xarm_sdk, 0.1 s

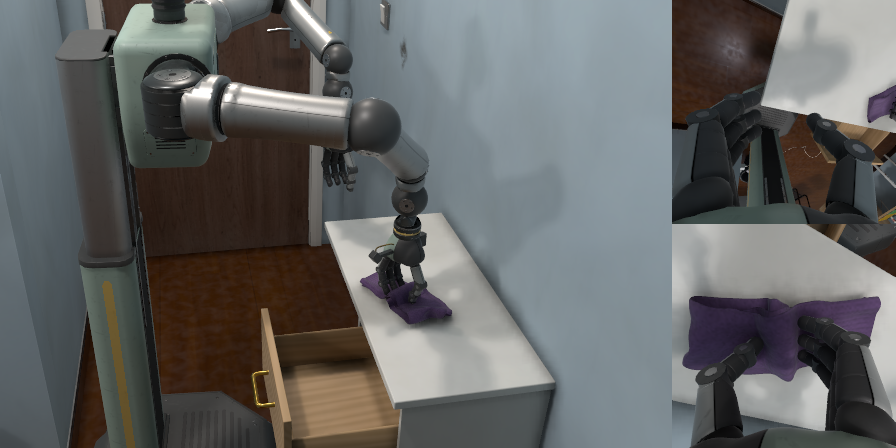R 532 -142 843, 0 -1 -100, -53 85 -1, 40, tips 0 -34 145, 23 24 147, 0 24 147, -23 24 147. L 442 217 941, 7 -20 -98, 33 -92 21, 52, tips 0 36 145, 23 -34 146, 0 -34 147, -23 -34 147. Base. Camera 193 -1502 1805, 12 86 -50, 99 -12 3
right.set_servo_cartesian([532.4, -141.5, 843.1, -179.6, -0.2, -148.1])
right.set_gripper_position(269)
right.move_thumb(0.0, -33.6, 145.1)
right.move_index(23.0, 24.2, 146.6)
right.move_middle(0.0, 23.9, 146.5)
right.move_ring(-23.0, 23.5, 146.6)
left.set_servo_cartesian([442.3, 216.7, 940.8, 168.1, 0.1, 19.6])
left.set_gripper_position(353)
left.move_thumb(0.0, 35.9, 144.8)
left.move_index(23.0, -34.4, 146.5)
left.move_middle(0.0, -34.2, 146.8)
left.move_ring(-23.0, -34.4, 146.5)
base.move(0.0, 0.0, 0.0)

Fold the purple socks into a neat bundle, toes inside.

right.set_servo_cartesian([529.1, -138.2, 840.4, -180.3, -0.4, -148.1])
right.set_gripper_position(142)
right.move_thumb(0.0, -29.1, 145.1)
right.move_index(23.0, 19.2, 146.6)
right.move_middle(0.0, 18.9, 146.5)
right.move_ring(-23.0, 18.5, 146.6)
left.set_servo_cartesian([442.6, 216.8, 940.6, 168.1, 0.1, 19.6])
left.set_gripper_position(356)
left.move_thumb(0.0, 36.8, 145.2)
left.move_index(23.0, -34.6, 146.9)
left.move_middle(0.0, -34.3, 146.1)
left.move_ring(-23.0, -34.6, 146.3)
base.move(0.0, 0.1, 0.0)
